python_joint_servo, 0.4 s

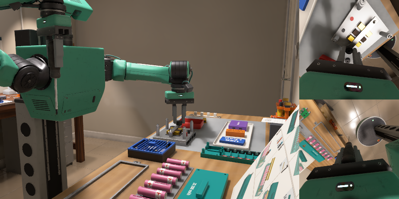R joints 156 71 -116 129 -50 106 -12, 333 -327 304, -1 0 -100, -95 32 1, 29. L joints 81 36 -78 109 85 -98 15, 535 122 63, 0 0 -100, -85 -53 0, 23. Torso joints 548. Base. Camera 877 -852 309, -43 89 -15, 90 44 -1
right.servo_j([2.719, 1.233, -2.017, 2.258, -0.875, 1.853, -0.209])
right.gripper.move(0.029)
left.servo_j([1.414, 0.620, -1.365, 1.910, 1.482, -1.718, 0.258])
left.gripper.move(0.023)
torso.move(0.548)
base.move(0.000, 0.000, 0.000)

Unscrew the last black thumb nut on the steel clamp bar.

right.servo_j([2.718, 1.234, -2.019, 2.260, -0.877, 1.852, -0.209])
right.gripper.move(0.000)
left.servo_j([1.382, 0.617, -1.332, 1.913, 1.461, -1.736, 1.220])
left.gripper.move(0.000)
torso.move(0.550)
